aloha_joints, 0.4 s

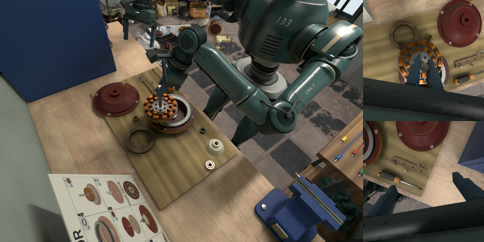R joints 70 76 -57 113 -89 84 1, 448 -332 191, 28 20 -94, 57 -82 0, 110. L joints 78 12 -63 90 -120 95 41, 529 -27 200, 37 -20 -91, -47 -88 1, 13. Torso joints 437. Base. Camera 750 355 667, -38 -43 -82, -82 57 8
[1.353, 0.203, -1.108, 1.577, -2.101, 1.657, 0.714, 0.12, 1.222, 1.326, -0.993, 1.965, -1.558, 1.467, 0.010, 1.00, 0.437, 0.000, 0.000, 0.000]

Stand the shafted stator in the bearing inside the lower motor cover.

[1.248, 0.243, -1.130, 1.802, -2.157, 1.685, 0.808, 0.00, 1.220, 1.329, -0.994, 1.970, -1.559, 1.463, 0.011, 1.00, 0.438, 0.000, 0.000, 0.000]
